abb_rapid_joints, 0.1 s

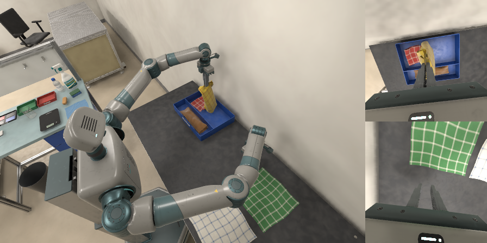R joints 84 12 -93 57 89 -86 -59, 741 -86 95, -6 -2 -100, -97 -25 7, 30. L joints 100 45 -94 61 94 -96 26, 729 462 277, 0 0 -100, 18 -98 0, 3. Torso joints 751. Base. Camera 320 -497 1150, 12 63 -77, 93 -35 -13
T_ROB_R: MoveAbsJ [83.6,12.0,-92.6,56.9,88.6,-86.4,-59.1], vmax, fine, tool0;
T_ROB_R: g_MoveTo 29.8;
T_ROB_L: MoveAbsJ [99.9,45.1,-93.5,60.7,94.2,-96.2,25.8], vmax, fine, tool0;
T_ROB_L: g_MoveTo 3.3;
Set_torso [751.0];
Set_base [0.0,0.0,0.0];

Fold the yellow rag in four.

T_ROB_L: MoveAbsJ [98.3,44.6,-93.3,62.3,93.9,-94.7,27.7], vmax, fine, tool0;
T_ROB_L: g_MoveTo 0.0;
